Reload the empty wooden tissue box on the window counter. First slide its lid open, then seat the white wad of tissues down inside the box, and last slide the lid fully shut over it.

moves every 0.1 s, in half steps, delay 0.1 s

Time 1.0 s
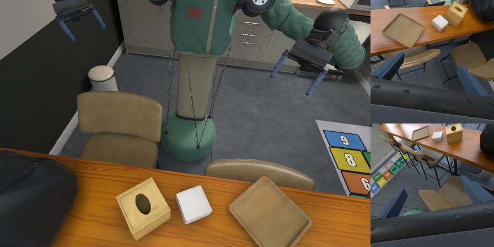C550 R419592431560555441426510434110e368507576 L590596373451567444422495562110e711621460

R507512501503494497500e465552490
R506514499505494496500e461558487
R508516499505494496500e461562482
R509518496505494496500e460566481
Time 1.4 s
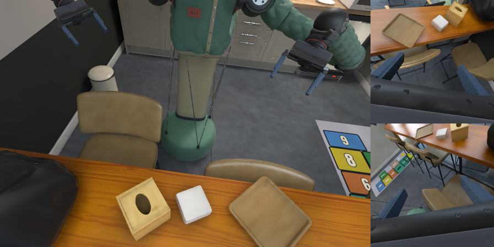C550 R420596430564554446429515431110e361518575 L590596373451567444422495562110e711621460

R510520493505494498500e459572477
R510522493508494499500e461574472
R513526490508494499500e460578465
R513528485507494501500e460580461
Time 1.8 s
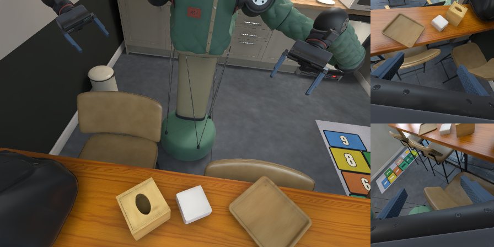C550 R422600429568555451433520429110e353533572 L590596373451567444422495562110e711621460

R513526481508494503500e461582458
R514528478508496503500e465584452
R517528475507498506500e469584446
R516526468505498506500e471582441
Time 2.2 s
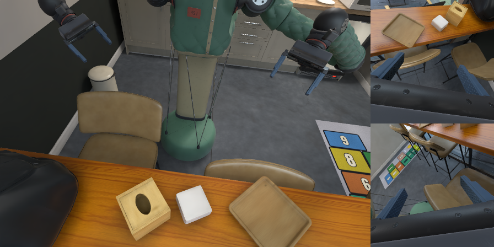C550 R424606425569558457435523428110e345550565 L590596373451567444422495562110e711621460

R517526464506500508500e474582433
R519526460506502508500e477582429
R522522457506504508500e481574425
R523520454505504511500e486570421
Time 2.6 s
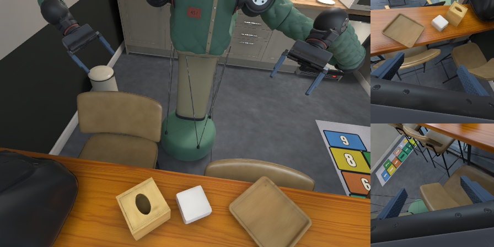C550 R428614416566564460434523429110e340566552 L590596373451567444422495562110e711621460

R521516451503506512500
R523512445501508513500
R523506445499508512500e496556414
R525504445499510512500e501550411
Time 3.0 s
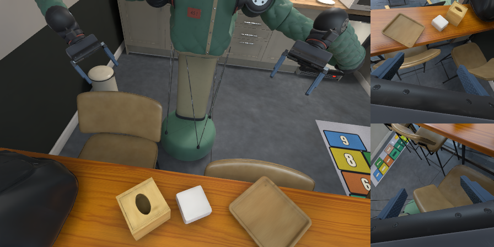C550 R433618405559570460429520432110e338580537 L590596373451567444422495562110e711621460

R526498442498512510500e505546410
R527498444498512510500e507544413
R526492446495512509500e509534419
R527488448493512510500e512530420
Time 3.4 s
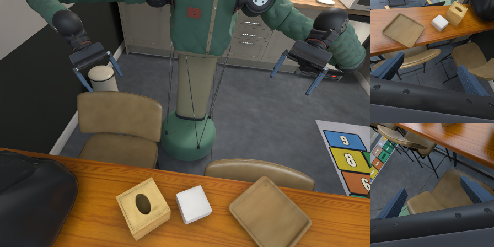C550 R438619392550574455423514438110e338589520 L590596373451567444422495562110e711621460

R527486453493512508500e512526429
R526484455494512505500e514522430
R523482459494510505500e514516434
R520482462494510505500
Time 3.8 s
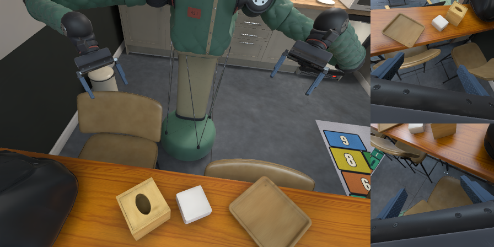C550 R443616380542574448417507444110e341594505 L590596373451567444422495562110e711621460

R520482467494510505500
R518484472495508502500
R514484478495506502500
R512486483496506502500
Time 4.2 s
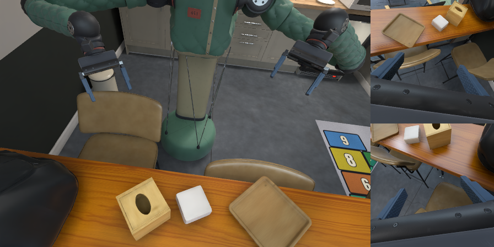C550 R447614373536573442414502449110e343596495 L590596373451567444422495562110e711621460

R510490489496504502500e509502472
R507492492
R504494498498502501500
hold
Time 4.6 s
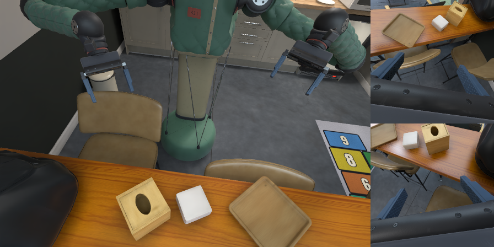C550 R450611369533572439412500452110e344596490 L590596373451567444422495562110e711620460

hold
hold
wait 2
R498494505
hold
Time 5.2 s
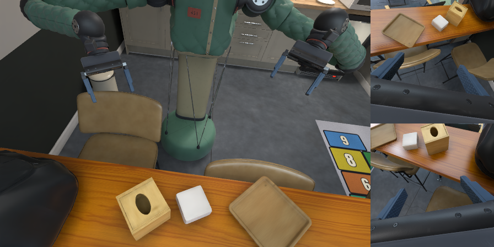C550 R450611369532572439412500453110e345596490 L590596373451567444422495562110e711620460

hold
hold
R508500488500502500490 L485506482499504498500
R514504472502506499470 L466516458501508497500
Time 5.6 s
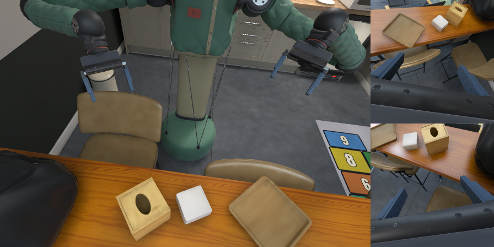C550 R450611369532572439412500453110e344596491 L590596373451567444422495562110e711620460

R521510455502508499500 L449526437503510497500
R527512444503510501475 L444532425504512494500
R530510440503512501500 L441532424503514492500
R530510440503514501478e541516417 L437532425501516493500
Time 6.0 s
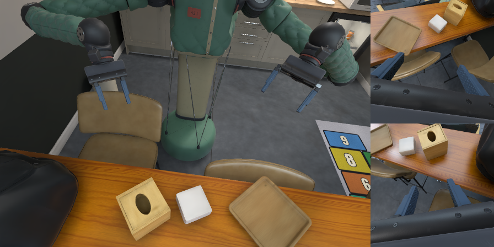C550 R455614358528573438409501459059e349600479 L579602358449570450427496568110e699629445

R528512441503514501500 L439532429501516493500
R525510440503514501476 L439532429502516495500
R523514439503512501500 L439532429502514495500
R524516436503514501484 L436536428503516492500
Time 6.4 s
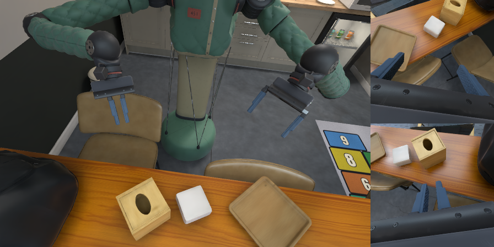C550 R460617344522575438405501468014e357603464 L565610341447574458436498577110e683635429

R521518435503514501500 L435540429503518492500
R519516436503514501500 L438540432501516493500
R518518434503512501500e549510438 L436540432501518493500
R516518438503512501500 L437540434503516492500
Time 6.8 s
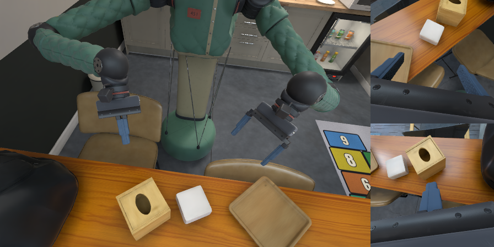C550 R465622329515577438402501478000e367606450 L551620325447578467447500585110e667637415

R513518437503512501500 L433544436502514495500
R512522435503512501500 L432548438500510496500
R510524434503512501500 L431552441500508496500e409512460
R507524438503512501500 L431552446500510496500
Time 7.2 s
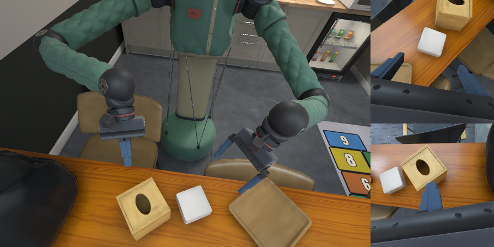C550 R468627314509579439401501487000e376607439 L536630311447581474456500590110e651638405

R505524438503512501500 L429558451502510495500
R503522444501512502500 L433558458502510495500
R501514458501510502500 L444548473500510496500
R501508473501506502500 L461536487499506498500
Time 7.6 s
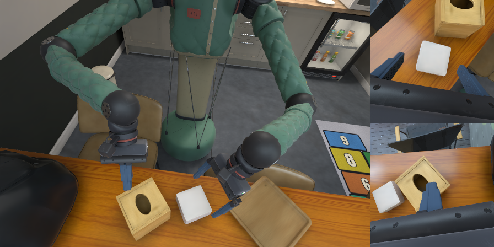C550 R468632302504580441400501495000e385609430 L522642301448583479463500593110e633638398

R501502488 L480520496500502500500
hold
hold
hold
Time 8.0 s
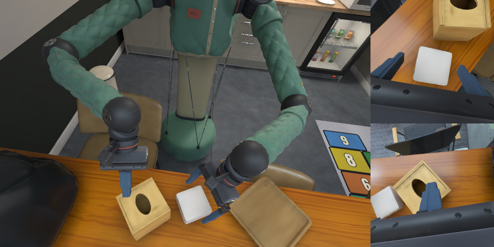C550 R468634298502581441400500497000e388609428 L516647299449584481465500594110e628639397

hold
hold
R503496501
R504496500 L503494503
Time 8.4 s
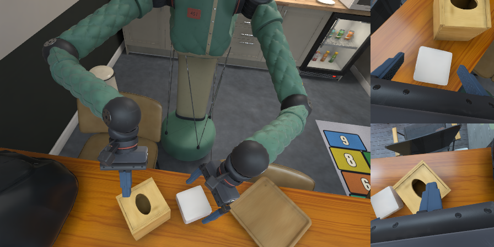C550 R468634298502581441400500497000e388609428 L516648299449584481465500594110e628639397

hold
hold
hold
L493512510
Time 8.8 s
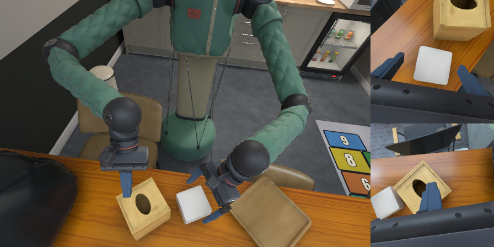C550 R468634298502581441400500497000e388609428 L516647299449584481465500594110e628639397

L487528515
L483536512
L484530503
L481528498
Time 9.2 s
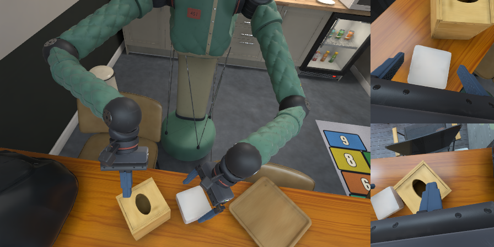C550 R468634298502581441400500497000e389609428 L513653300449584481465500594110e628642398

L482528495
L482528495
L483526497e463514497
L491514500
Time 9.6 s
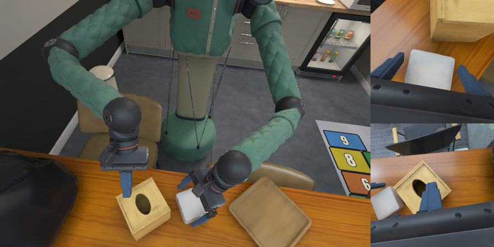C550 R468634298502581441400500497000e389609428 L509660299449584481465500594110e624644398

hold
L503494501
L503496501500500500460
L501496502500500500460
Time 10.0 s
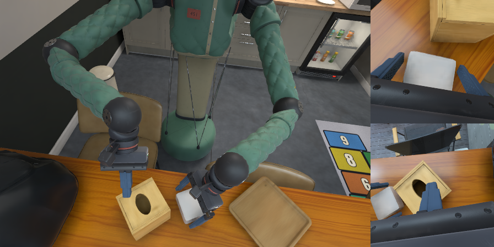C550 R468634298502581441400500497000e388609428 L508662299449584481465500594110e622645398

L501496502500500500460
L501496502500500500460
L501496502500500500490
L502498504500500500490
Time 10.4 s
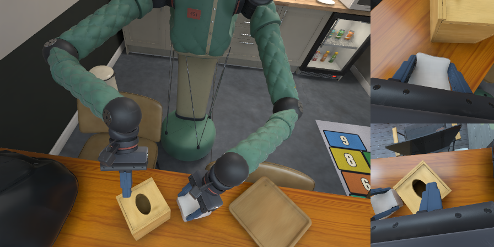C550 R468634298502581441400500497000e388609428 L508661299449584481465500594065e622645398

L503498503498500501490
L503498501498500501490
L503498501500500500496
hold
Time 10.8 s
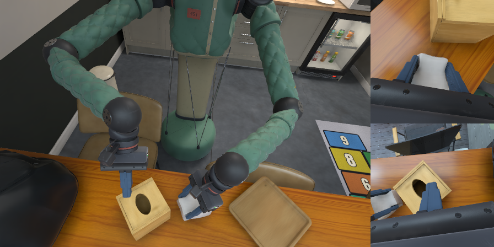C550 R468634298502581441400500497000e389609428 L508662299448583481465500594056e622645398

hold
hold
L502498504
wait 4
L502500499
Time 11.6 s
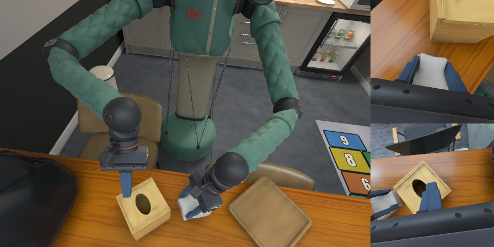C550 R468634298502581441400500497000e389609428 L508662299449584481465500594053e622645398

hold
hold
hold
R506510489 L501484502
R507526473 L501468502498498501500
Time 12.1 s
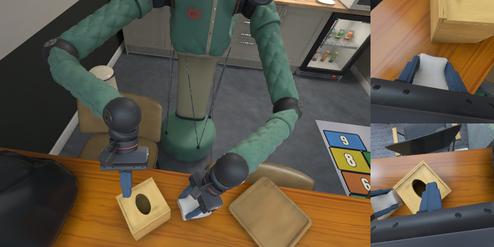C550 R468634298502581441400500497000e389609428 L508662298449584481465500594053e622645398

R508534465 L502458499499498503500
R509534467 L504454498499498503500
R506526480 L505444498498498505500
R505518491 L507434497496498506500
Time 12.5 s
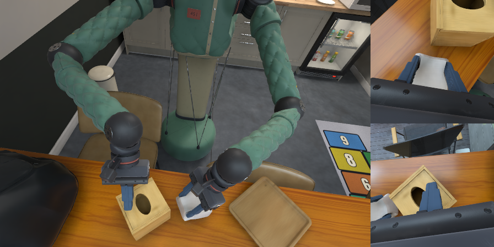C550 R469641291502581441400500497000e393612425 L508655298448583480464500593053e623643397

R502512499 L508432494496498506500
R501512502 L510432493498498505500
L511430491498496505500e485480487
R502508504 L510430489497496508500
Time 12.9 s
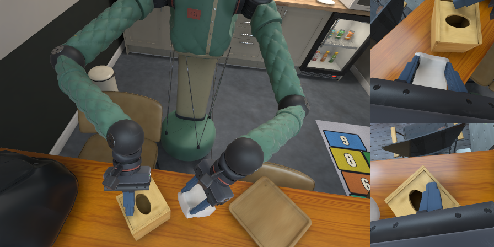C550 R470645289502580441400500497000e395614424 L510641296445580477463500593053e624638395

R516508510 L508434490496496511500
R529508520 L509436491496496511500
R538508526 L506448495494496511500
R541508527 L505460496493494514500
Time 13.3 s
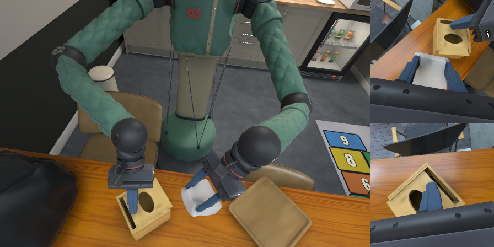C550 R473645291502580440400500497000e395614424 L512627294440576474460500592053e625634393

R541508527 L504474498493494514500
R541508527 L502480499496496511500
R541508527 L501490502498498505500
R541508527
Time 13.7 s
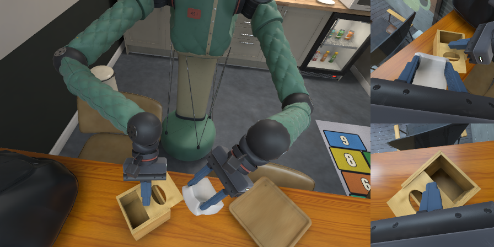C550 R481645296502580440400500497000e397615423 L513621293435569468456500590053e627636395

R541508527
R535504524
R517484519
R501462517 L497496503
